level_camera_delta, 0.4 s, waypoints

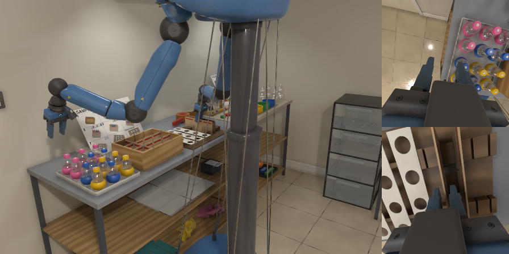R 36 646 2085, -20 97 16, 62 0 78, 20. L -598 449 1314, -27 94 21, 61 -1 80, 44. Base. Camera 740, -1 32 95, 100 3 0

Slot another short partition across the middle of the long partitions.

R500500500500500500480 L500500500 B500500500
